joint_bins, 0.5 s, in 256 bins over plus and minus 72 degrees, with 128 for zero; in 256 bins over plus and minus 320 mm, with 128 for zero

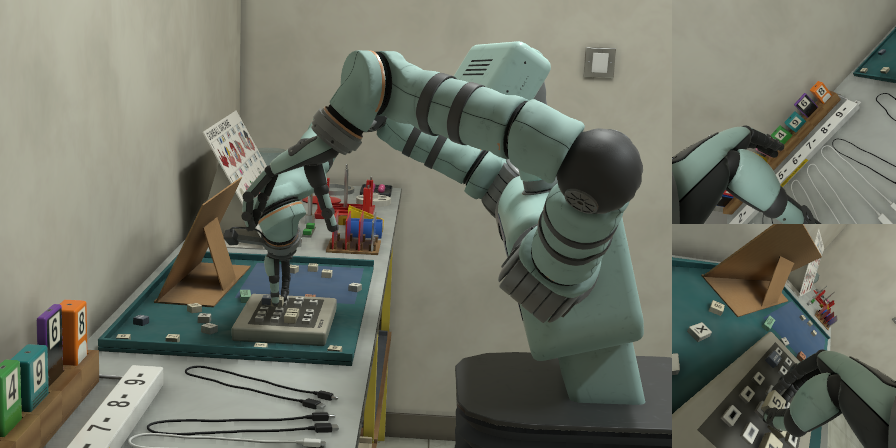R joints 132 41 -118 98 -110 111 -55, 523 -156 71, 1 0 -100, -2 -100 0, 17, tips 13 24 104, 18 52 106, 3 53 105. L joints 52 130 -8 115 140 -81 54, 439 350 316, 0 0 -100, -100 0 0, 81, tips 13 10 103, 18 -89 104, 3 -90 105. Torso joints 135. Base. Camera 278 1695 616, 8 -97 -22, -100 -9 3

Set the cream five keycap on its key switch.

127 127 128 128 128 128 129 6 128 128 128 128 128 128 128 128 128 128 128 128 128 128 128 128 255 128 128 128 128 128 128 128 128 128 128 128 128 128
